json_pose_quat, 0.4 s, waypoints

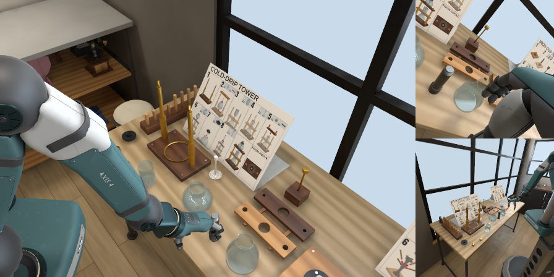R 410 184 191, 0 0 -100, 90 43 0, 72, tips 15 3 125, 21 90 126, 4 90 125. Base. Camera 471 -266 993, -5 71 -70, 100 7 0
{"arm": {"position": [0.410, 0.184, 0.191], "rotation": [0.001, -0.534, -0.845, 0.000], "gripper": 0.072, "thumb": [0.015, 0.003, 0.125], "index": [0.021, 0.090, 0.126], "middle": [0.004, 0.090, 0.125]}, "base": [0.000, 0.000, 0.000]}

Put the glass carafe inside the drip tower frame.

{"arm": {"position": [0.528, 0.241, 0.174], "index": [0.021, 0.091, 0.125]}}
